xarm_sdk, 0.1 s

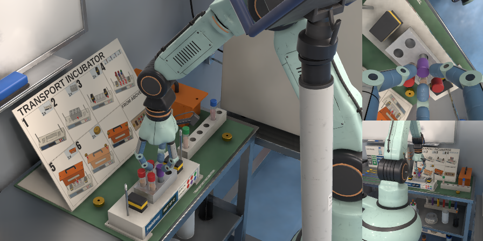R 392 129 923, 1 1 -100, -51 86 0, 24, tips 0 -18 146, 16 10 146, -20 12 148. Base. Camera -389 910 1884, 54 -59 -60, -74 -67 0
arm.set_servo_cartesian([391.9, 129.1, 922.9, 179.9, 0.7, -149.1])
arm.set_gripper_position(141)
arm.move_thumb(0.0, -17.7, 145.8)
arm.move_index(16.2, 9.6, 146.4)
arm.move_middle(-19.5, 11.7, 147.6)
base.move(0.0, 0.0, 0.0)

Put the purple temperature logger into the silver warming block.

arm.set_servo_cartesian([400.2, 111.4, 943.8, 179.5, 1.4, -153.6])
arm.set_gripper_position(152)
arm.move_thumb(0.0, -20.2, 145.8)
arm.move_index(18.2, 11.1, 146.4)
arm.move_middle(-19.4, 11.2, 147.0)
base.move(-0.1, 0.0, 0.0)
